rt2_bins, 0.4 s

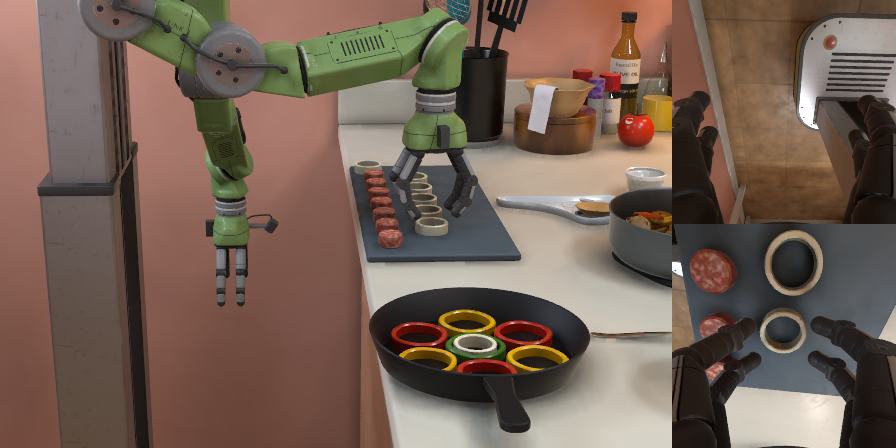R 420 -135 967, 0 0 -100, 99 17 0, 47, tips 19 -32 146, 18 32 146, -18 31 146, -18 -31 147. L 86 284 679, 0 0 -100, 0 -100 0, 126, tips 18 74 147, 18 -74 147, -18 -74 147, -18 74 147. Base. Camera 211 -1710 1455, 4 95 -31, 100 -4 0

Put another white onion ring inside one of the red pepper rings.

0 128 128 124 128 128 128 159 128 128 128 128 128 128 128 128 128 128 128 128 128 128 128 128 128 128 0 128 128 128 128 128 128 128 128 128 128 128 128 128 128 128
